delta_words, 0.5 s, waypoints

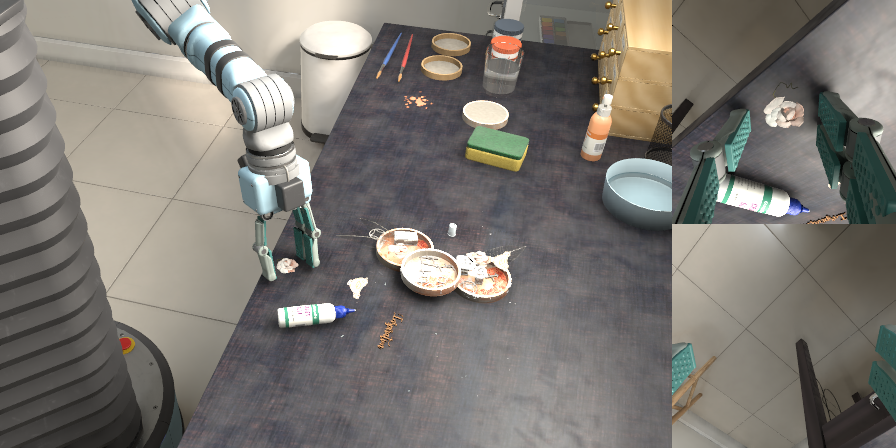R -516 554 338, 0 100 0, 86 0 51, 120. L -57 681 718, 11 98 -17, 82 1 58, 50. Camera 1455, 1 65 76, 100 -2 0

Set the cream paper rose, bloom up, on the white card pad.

R right 0 L down 2 tipaway 0 close 26
